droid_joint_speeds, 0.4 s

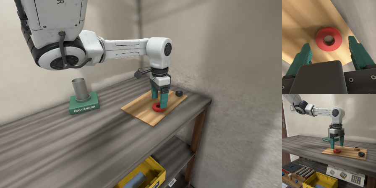R joints 20 51 98 89 -51 -83 27, 425 -413 878, 0 0 -100, -63 78 0, 76. Torso joints 601. Base. Camera 313 96 1202, 31 -82 -49, -94 -33 -5

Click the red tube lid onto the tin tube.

[0.01, -0.03, 0.01, -0.06, 0.02, 0.05, 0.03, 0.20, 0.000, 0.000, 0.000, 0.000]
